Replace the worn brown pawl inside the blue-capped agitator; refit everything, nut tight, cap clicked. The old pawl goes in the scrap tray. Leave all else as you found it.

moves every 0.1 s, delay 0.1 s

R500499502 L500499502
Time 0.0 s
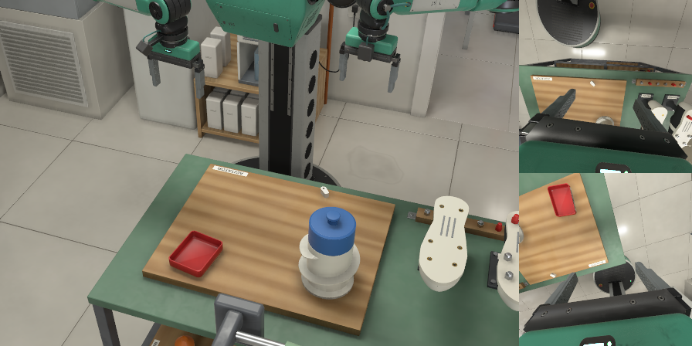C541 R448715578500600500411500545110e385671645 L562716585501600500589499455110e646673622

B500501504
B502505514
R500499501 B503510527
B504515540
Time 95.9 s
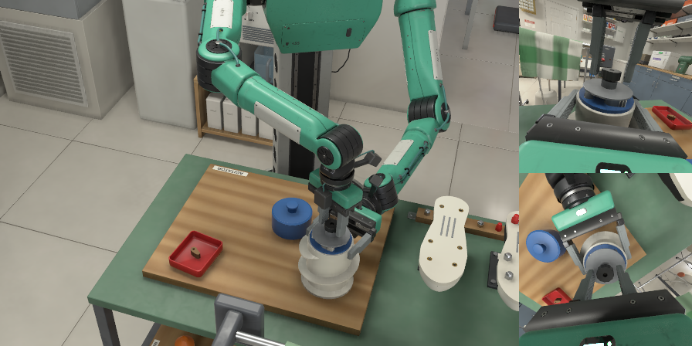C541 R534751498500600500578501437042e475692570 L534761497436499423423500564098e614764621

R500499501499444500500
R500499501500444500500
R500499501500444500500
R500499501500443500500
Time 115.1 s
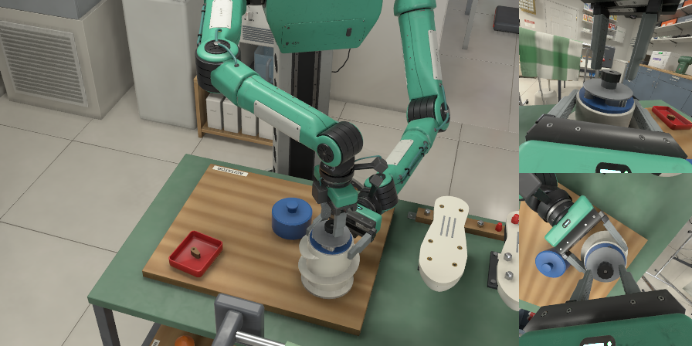C541 R534747499499600500534500406050e474691570 L534761497436499423423500564098e614764621

R489485524e473490502
R483498537
R479512546
R477521550
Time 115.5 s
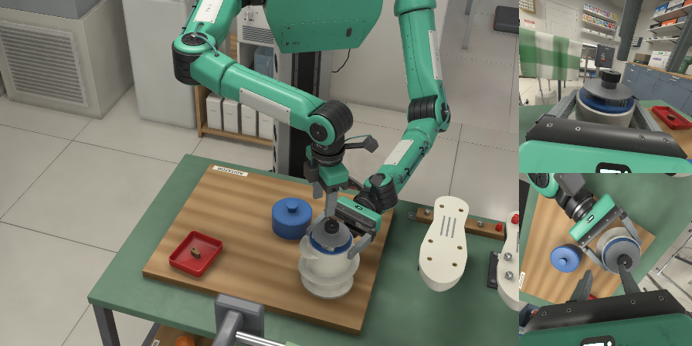C541 R528746513499600499534499406050e456689572 L534761497436499423423500564098e614764621

R478526551
R478529550
R480532546
R483536540
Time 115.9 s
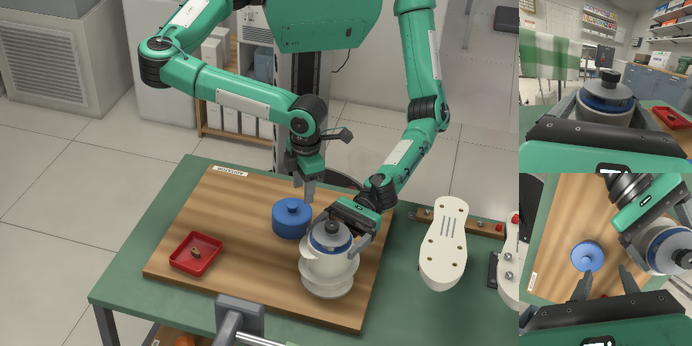C541 R519758533499600499534499406050e438695578 L534761497436499423423500564098e614764621

R488535529
R494528516501500500500
R498518507
hold
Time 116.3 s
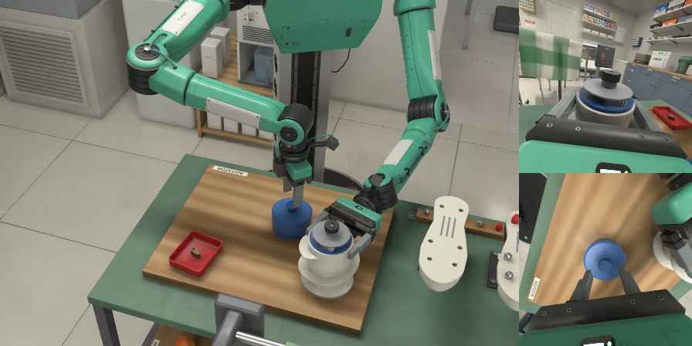C541 R516771541500600500534500406050e433701581 L534761497436499423423500564098e614764621

R500501501
hold
hold
hold
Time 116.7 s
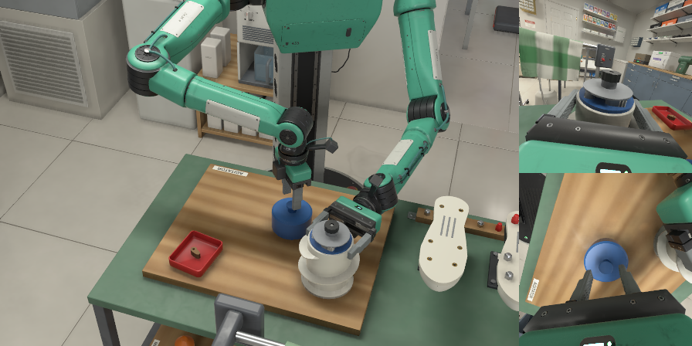C541 R516771541500600500534500406050e433701581 L534761497436499423423500564098e614764621

hold
hold
hold
R501506500
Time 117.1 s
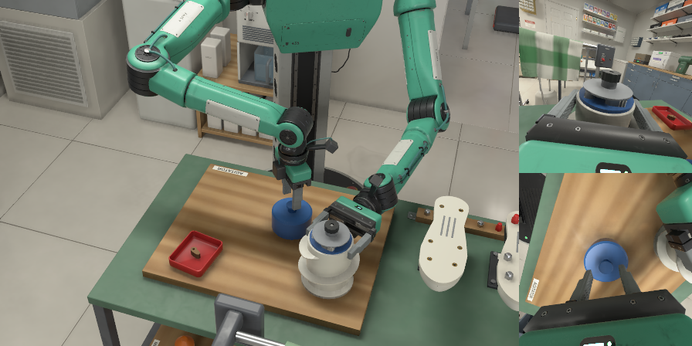C541 R516771541500600500534500406050e433701581 L534761497436499423423500564098e614764621

R501514500
R500517501
R500515501
R501508501
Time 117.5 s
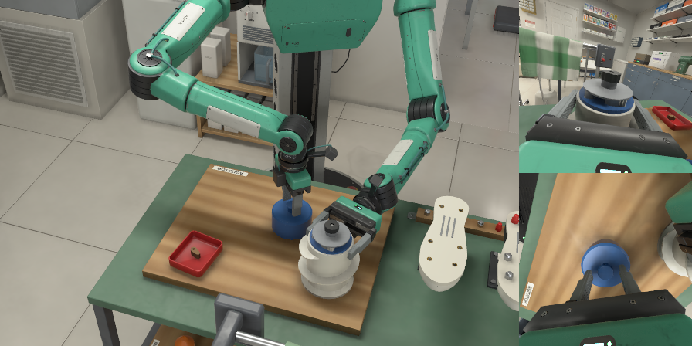C541 R516778541499600500534500406050e434705581 L534761497436499423423500564098e614764621

R501502501
hold
hold
R500499501500500500460
R500499501500500500460
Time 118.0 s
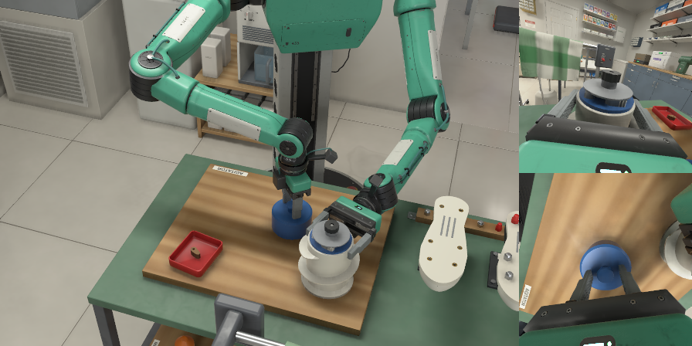C541 R516779541500600500534500406050e434705581 L534761497436499423423500564098e614764621

R500499501500500500460
R500499501500500500490
R500496501500500500490
R501491501500500500490
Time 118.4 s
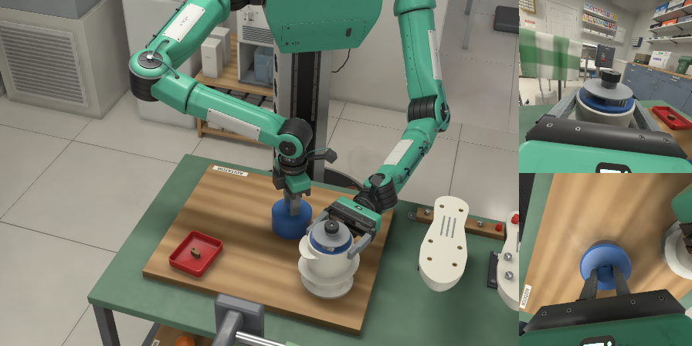C541 R516778541500600500534500406028e434705581 L534761497436499423423500564098e614764621

R501477500
R501458499e498479498
R503443496e501471496
R505436492
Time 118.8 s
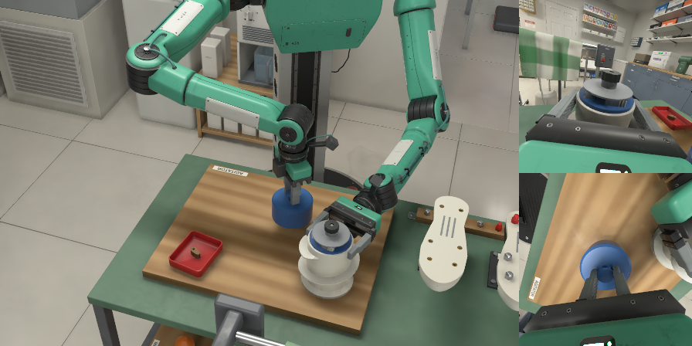C541 R516762540500600500534500406028e433697580 L534761497436499423423500564098e614764621

R509435484
R513439474
R519450464
R525464453
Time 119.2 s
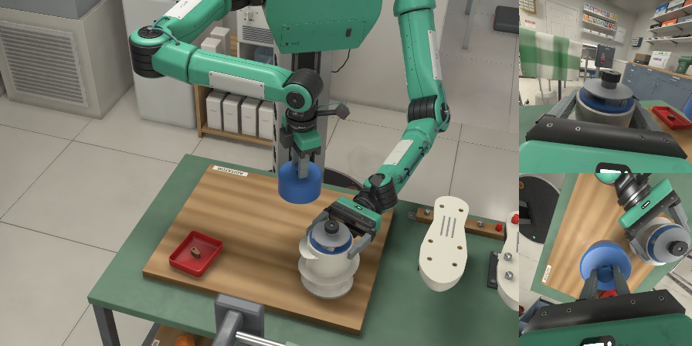C541 R520739531500600501534501406028e438688578 L534761497436499423423500564098e614764621

R529477445499500500500
R530486441
R527494448
R520501460
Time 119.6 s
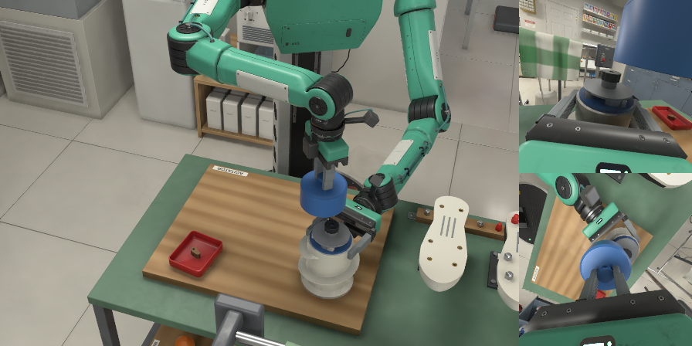C541 R533730505500600502534502406028e467682570 L534761497436499423423500564098e615764621

R511505476
R504507490
R500505498
R499503500
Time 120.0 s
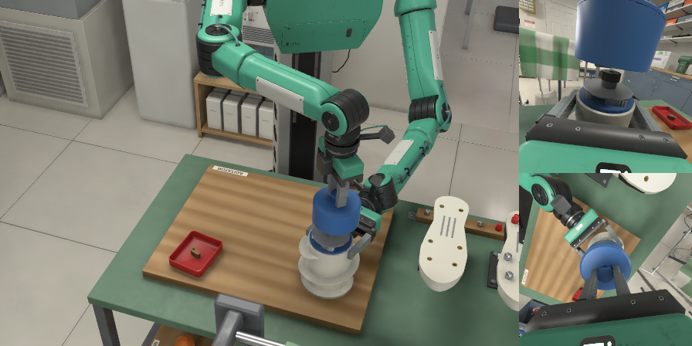C541 R536732499500600500534500406028e476683570 L534761497436499423423500564098e615764621

hold
R500500502
hold
hold
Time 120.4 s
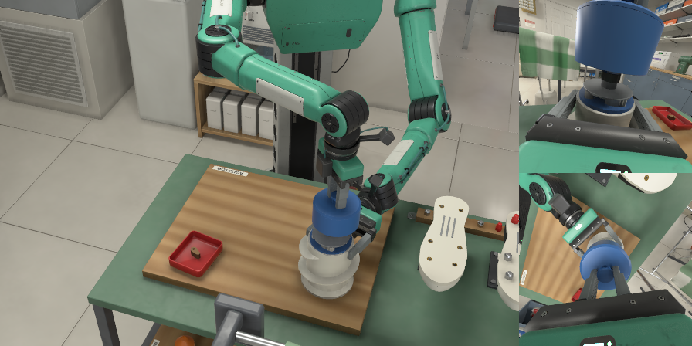C541 R536733499500600500534500406028e476683570 L534761497436499423423500564098e615764621

hold
R497503500
R494508499
R495514500
R499518501
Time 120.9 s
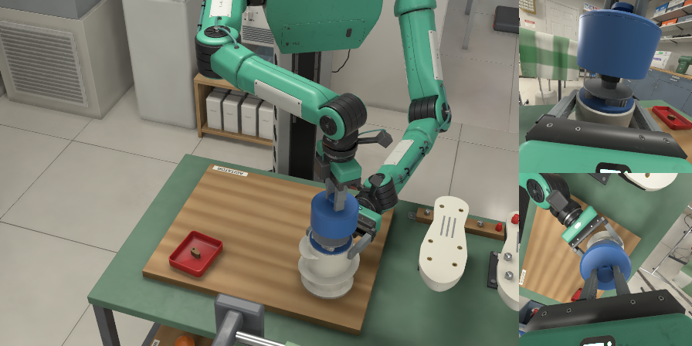C541 R534735498500600500534500406028e474685570 L534761497436499423423500564098e615764621

R501519501
R500517501
R500513502
R500510502
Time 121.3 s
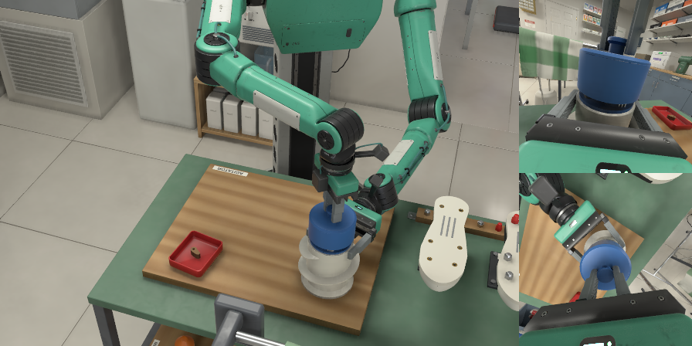C541 R534743498500600500534500406028e474689569 L534761497436499423423500564098e615764621

R500509501
R500508501
R500509501
R500512501
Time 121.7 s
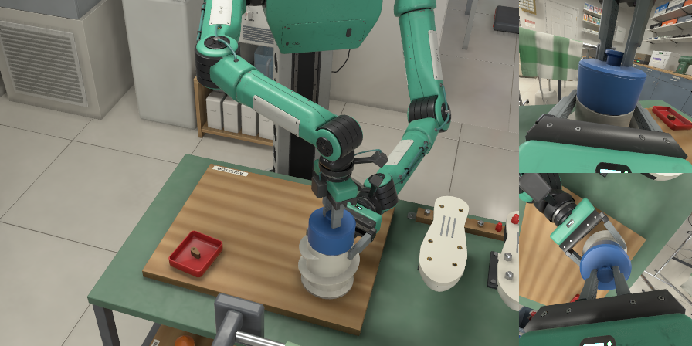C541 R534746498500600501534501406028e475690569 L534761497436499423423500564098e615764621

R500513502
R500515502
hold
hold
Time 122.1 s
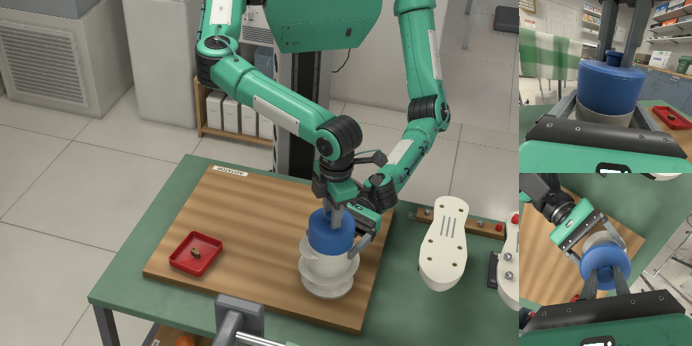C541 R534746498500600500534500406028e475690569 L534761497436499423423500564098e614764621

R500509502
R500504502
R500500502
R500498502
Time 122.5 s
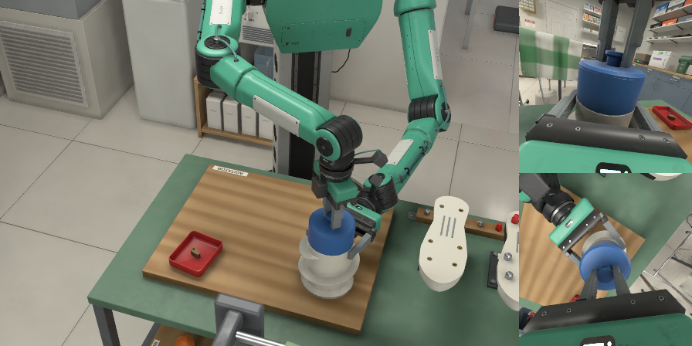C541 R534746498500600500534500406028e475690569 L534761497436499423423500564098e615764620

R500497502
hold
R500496502
hold
hold
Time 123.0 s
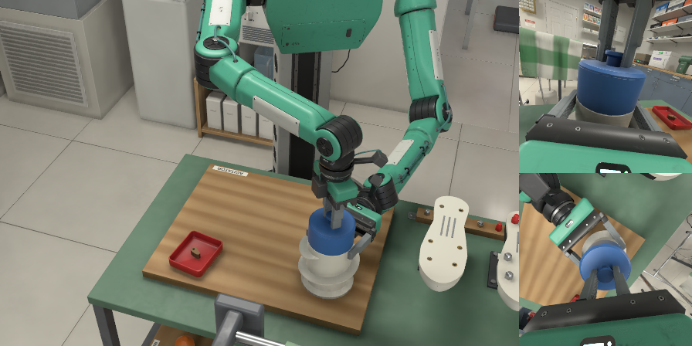C541 R534746498500600500534500406028e474690570 L534761497436499423423500564098e615764620

R500497502500500500532 L500499502500500499512
hold
hold
hold
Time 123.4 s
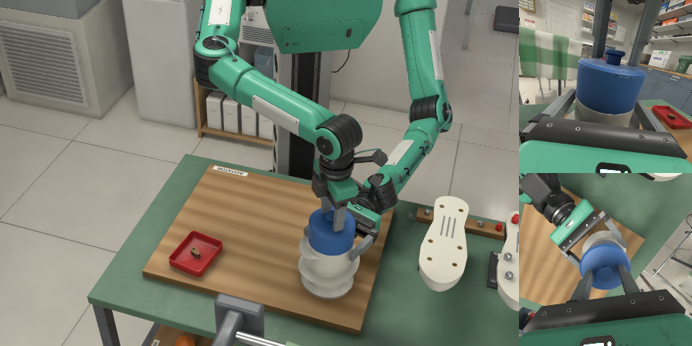C541 R534745498500600499534499406059e474690570 L534761497436499423423500564110e616764620

L501498501
hold
R500493502 L503496505
R500483502 L509494512e516499504
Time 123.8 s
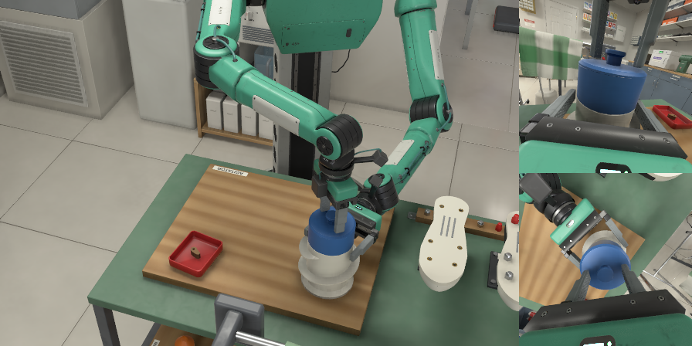C541 R534745498500600500534500406060e474689570 L535761497436500423423500564110e617763620

R497475507 L516491521e520505513
R492472515 L520487529e516515524
R486470524 L522483532501501500500e510521531
R480470533 L521477532e507518529
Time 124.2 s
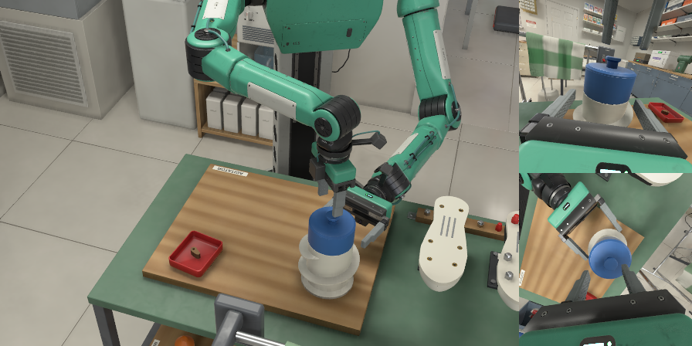C541 R532735502500600500534500406060e470685570 L542758506436500423423500564110e623767626

R479472534 L520476527500500500500e508512523
R484480527 L514481520e508506514
R490488517 L509488512
R496495508 L504494505
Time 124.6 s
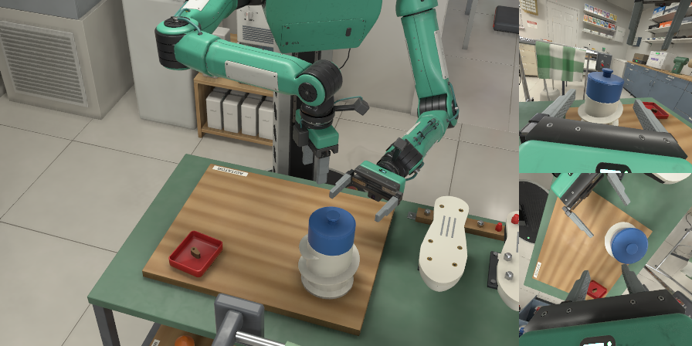C541 R525725514500600499534499406060e454680573 L550749516436500423423500564110e626773637

hold
L500499501
hold
hold
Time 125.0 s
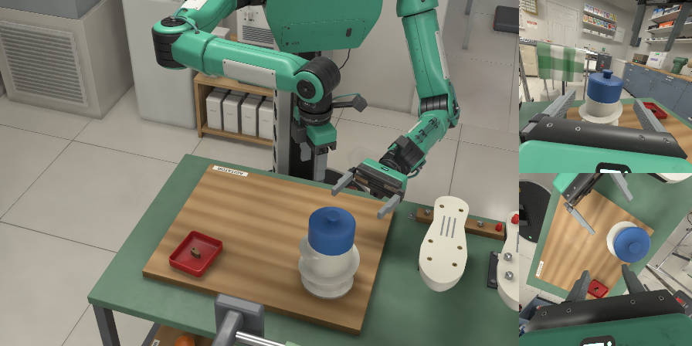C541 R524724515500600500534500406060e452680573 L550749516436500423423500564110e627774638

hold
hold
hold
hold
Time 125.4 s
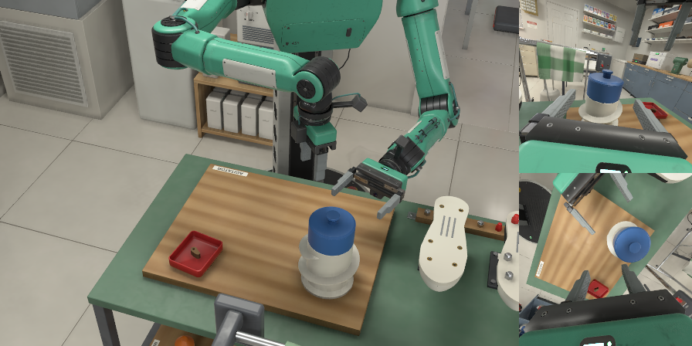C541 R524724515500600500534500406060e452680573 L550749517436500423423500564110e627774638

hold
hold
hold
hold
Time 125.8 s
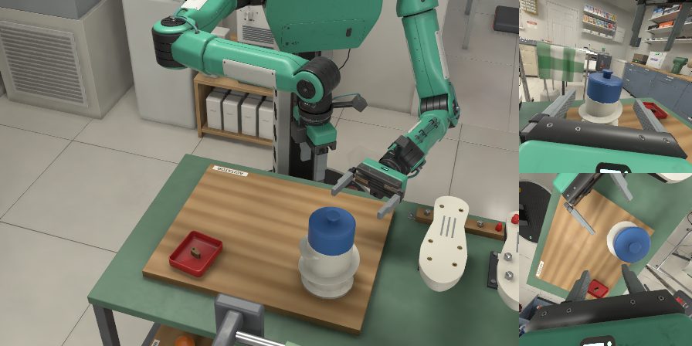C541 R524724515500600500534500406060e452680573 L550749517436500423423500564110e627774638

done
